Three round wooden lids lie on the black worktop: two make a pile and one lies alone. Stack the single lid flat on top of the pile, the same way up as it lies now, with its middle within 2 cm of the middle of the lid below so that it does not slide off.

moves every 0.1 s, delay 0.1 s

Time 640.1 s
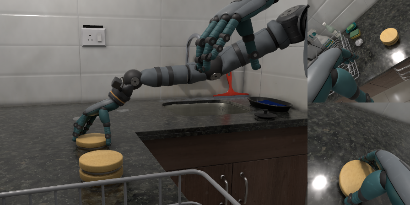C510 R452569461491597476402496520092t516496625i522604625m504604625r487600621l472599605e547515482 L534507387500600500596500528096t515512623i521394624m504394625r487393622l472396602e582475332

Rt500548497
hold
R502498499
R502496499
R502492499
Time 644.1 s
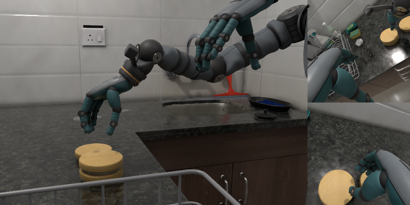C510 R466547416491596474402496521046t515516625i521577626m504579625r487579622l472582610e545515468 L534507386500600500596500528096t515512623i521394624m504394625r487393622l472396602e582475332

Rt500482500i500517500m500518500r500515500l500513495
R502499500t500483498i500517498m500518499r500518499l501510495
Rt500487496i500513496m500514498r500515498l501509495
Rt500492497i500507497r500510498l500508496
hold
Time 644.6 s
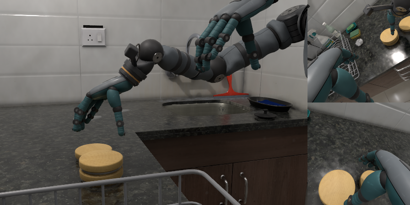C510 R466547416491596474402496521096t515489623i521605624m504606625r487606621l473599605e545515468 L534507386500600500596500528096t515512623i521394624m504394625r487393622l472396602e582475332

Rl499504498
Rl499503498
hold
hold
hold
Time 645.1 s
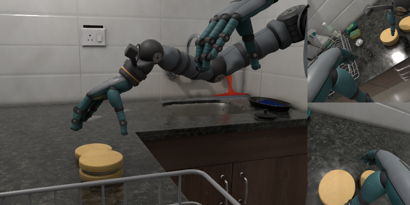C510 R466547416491596474402496521096t515485621i521608622m504609624r487610620l472606601e545515468 L534507386500600500596500528096t515512623i521394624m504394625r487393622l472396602e582475332

hold
R502499501
R503499501
hold
hold
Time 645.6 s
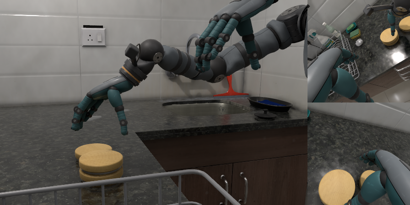C510 R466547416491596474402496521096t515485621i521608622m504609624r487610620l472606601e545516469 L534507386500600500596500528096t515512623i521394624m504394625r487393622l472396602e582475332

R497499509t500498499i500502499m500502499r500502499l500503498
R493501519t500495497i500506497m500505497r500505497l500504497
R490504527501500500500l500504497
R488509531i500503498l500504497
R488514530
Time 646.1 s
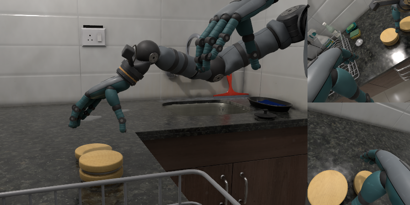C510 R463548423491596474402496521096t515481619i521613620m504613621r487614617l473608600e545515472 L534507386500600500596500528096t515512623i521394624m504394625r487393622l472396602e582475332

R490517527l499504497
R494517519501500500500l499502498
R497514512
R500508505
R501502501l499503498
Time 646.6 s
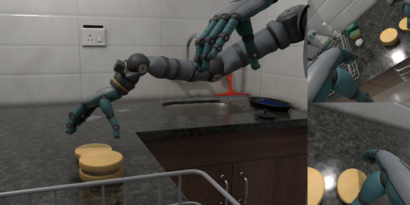C510 R458557436491597475402497520096t515480619i521613619m504614621r487615617l472609599e546516476 L534507387500600500596500528096t515512623i521394624m504394625r487393622l472396602e582475332

hold
hold
Rl500501499
hold
R502504500t500502501i500499501r500497502l500497502
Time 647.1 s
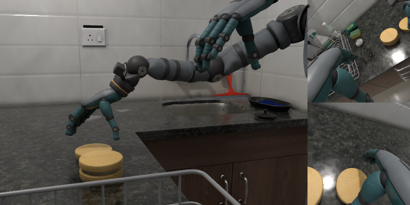C510 R457558436491597475402496521096t515480619i521613619m504614621r487615617l472612597e546516476 L534507386500600500596500528096t515512623i521394624m504394625r487393622l472396602e582475332

R502513500500500501500t500508503i500498501m500498501
R503520500t500502501i500500501r500499501
R502520500t500504501i500498500m500499500r500499501
R502516500t500513504i499492503m500496501
R502511500t500501500i500497501m500500501
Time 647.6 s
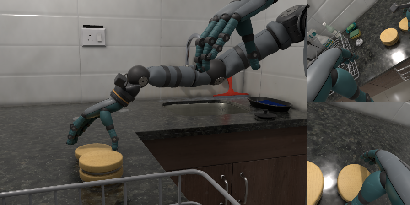C510 R457565436491596475402496521096t515484620i521612620m504612621r487613619l471609599e547518474 L534507387500600500596500528096t515512623i521394624m504394625r487393622l472396602e582475332

R502506500t500507502i500495502m500498501
R502502500t500514502i500492503m500496501l500499501
Rt500514503l501500500
Rt500488497i500506498m500502500
Ri500507497m500499502r500494502l500495503
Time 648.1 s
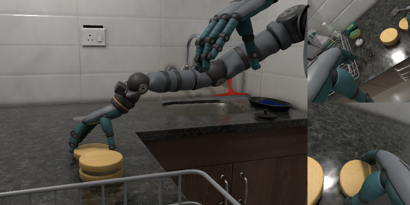C510 R458569436490596475402496521095t515497624i521605623m504608623r487612619l472609599e547519473 L534507387500600500596500528096t515512623i521394624m504394625r487393622l472396602e582475332

Rl500496503
Rm500496502r500495502l500496503
Rm500496501r500496501l500497502
Ri500501500m500496501r500494500l500497502
Rm500494500r500495500l500497502
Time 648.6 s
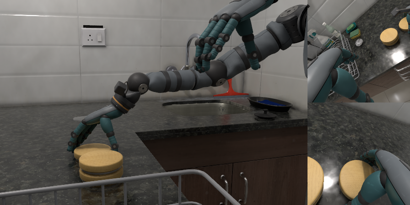C510 R458569436490596476402496521096t515483620i521612620m504606625r487605622l472604602e547519473 L534507387500600500596500528096t515512623i521394624m504394625r487393622l472396602e582475332

Rr500495500l500497502
Rm500495500r500495500l500497502
Rm500495500r500495500l500496502
Rm500495500r500495500l500496502
Rm500495500r500495500
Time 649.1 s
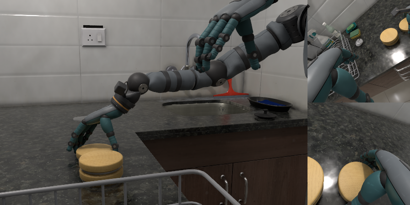C510 R458569436490596475402496521096t515482620i521613620m504598625r488596621l472599605e547519473 L534507387500600500596500528096t515512623i521394624m504394625r487393622l472396602e582475332

Rm500495500r500495500l500497501
Rm500495500r500495500l500496502
Rt500508502i500495502m500498500r500506500l500503499
Rt500527505i499486504m500494500
Rt501544504i499477505m500489499
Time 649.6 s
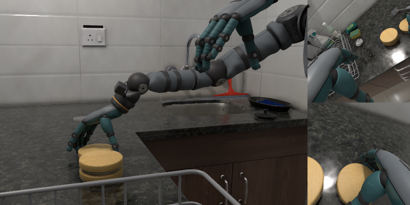C510 R458569436490596476402496521096t515482620i521612621m504593625r488591622l472594607e547519473 L534507387500600500596500528096t515512623i521394624m504394625r487393622l472396602e582475332

Rt501545502i499478504m500482499
Rt500541500i500483503m501472497r500491501
Rt500550499i500475504m501465496l500495502
Rm501465495l501491503
Rt499551499i499476502
